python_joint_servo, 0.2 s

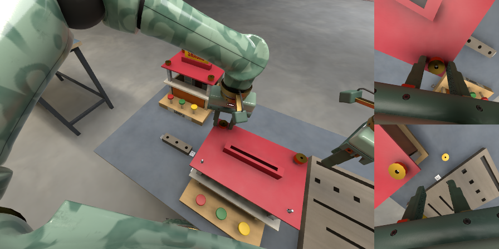R joints 79 75 -65 130 132 -121 -128, 366 -320 245, 1 0 -100, 69 -72 0, 40. L joints 120 0 -116 91 136 -77 96, 434 -45 227, 0 0 -100, 11 99 0, 37. Torso joints 316. Base. Camera 147 14 583, 59 12 -80, 19 -98 0
right.servo_j([1.384, 1.303, -1.143, 2.274, 2.301, -2.115, -2.228])
right.gripper.move(0.040)
left.servo_j([2.101, 0.000, -2.026, 1.589, 2.371, -1.348, 1.681])
left.gripper.move(0.037)
torso.move(0.316)
base.move(0.000, 0.000, 0.000)

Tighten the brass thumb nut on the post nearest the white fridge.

left.servo_j([2.103, -0.002, -2.027, 1.587, 2.373, -1.346, 1.689])
